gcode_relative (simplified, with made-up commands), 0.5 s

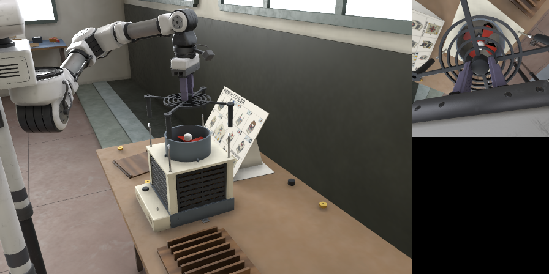R 656 28 399, 1 0 -100, -72 -70 0, 30. Base. Camera 248 -990 725, 38 83 -40, 90 -43 -2

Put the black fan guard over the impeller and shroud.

G91 G1 X-1.8 Y1.9 Z-9.6 A0.0 B0.0 C0.0 S19.2
